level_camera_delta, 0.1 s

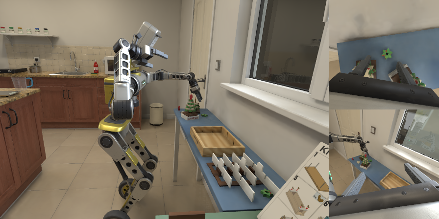R -34 41 1020, 75 29 59, 66 -42 -63, 110. L 310 361 1564, 45 88 -13, -30 2 -95, 72. Base. Camera 1276, 1 28 96, 100 -3 0

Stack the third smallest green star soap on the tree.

R500500500 L510521493500519501500 B500500500
